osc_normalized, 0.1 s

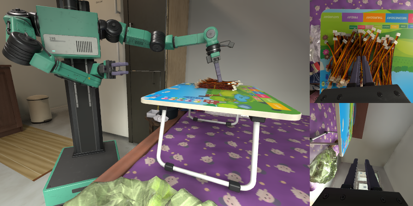R 351 213 835, 89 46 6, -9 4 100, 22. L 359 699 779, 17 23 -96, 79 -61 -1, 4. Camera 962 119 835, -91 33 -23, 34 94 0

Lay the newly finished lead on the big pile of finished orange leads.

[0.000, 0.000, 0.000, 0.000, 0.000, 0.000, 0.45, 0.000, 0.000, -0.003, 0.000, 0.000, 0.000, 1.00]
